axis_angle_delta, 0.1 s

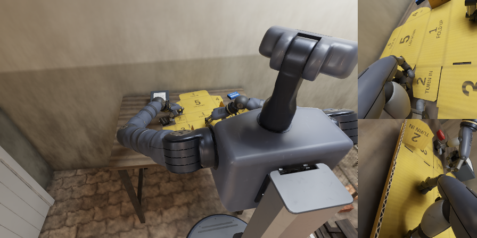R 529 -42 15, 21 -4 -98, 23 97 1, 90, tips 9 -5 124, 20 102 124, 6 98 125, -10 41 64, -22 40 58. L 632 176 10, 5 -6 -100, -64 76 -8, 29, tips 16 -16 107, 16 -77 107, 6 -44 74, -10 -40 66, -21 -39 60. Base. Camera -278 274 873, 72 -9 -69, -16 -99 -4

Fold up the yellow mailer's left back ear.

right position: -0.4 -0.5 -2.1; rotation: -0.52 0.81 0.26 1.8; gripper: 8.8; thumb: 0.6 0.1 0.1; index: 0.4 -0.5 0.2; middle: 0.1 0.0 0.0; ring: 0.0 0.0 -0.1; little: 0.0 0.0 0.0
left position: 0.3 -0.3 -1.4; rotation: 0.32 0.13 0.94 0.3; gripper: 2.9; thumb: -0.1 0.0 0.0; index: -0.1 0.0 0.0; middle: 0.0 0.0 0.0; ring: 0.0 0.0 -0.1; little: 0.0 0.0 0.0
base: 0.0 0.0 0.0
